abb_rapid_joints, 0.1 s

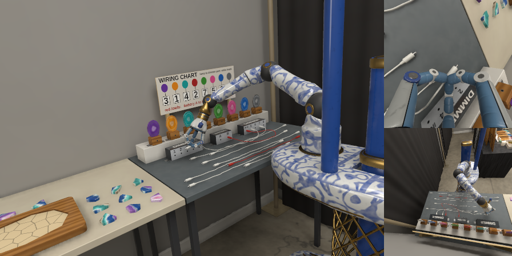R joints 20 64 59 85 -28 39 6, 589 276 904, 5 56 -83, 89 35 28, 1, tips 0 -9 133, 5 3 130, -8 6 133. Torso joints 543. Base. Camera -492 943 1347, 81 -52 -26, -56 -82 -11
MoveAbsJ [19.9,63.9,58.6,85.3,-28.0,39.4,5.6], vmax, fine, tool0;
g_MoveTo 0.9;
Set_thumb [0.0,-9.4,132.6];
Set_index [5.4,2.9,129.8];
Set_middle [-7.5,6.4,133.1];
Set_torso [543.0];
Set_base [0.0,0.0,0.0];

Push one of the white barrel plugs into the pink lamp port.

MoveAbsJ [28.6,57.3,58.7,93.4,-25.7,33.3,11.3], vmax, fine, tool0;
g_MoveTo 0.0;
Set_thumb [0.0,2.6,123.6];
Set_index [-5.7,-3.1,120.8];
Set_middle [7.5,-4.6,119.1];
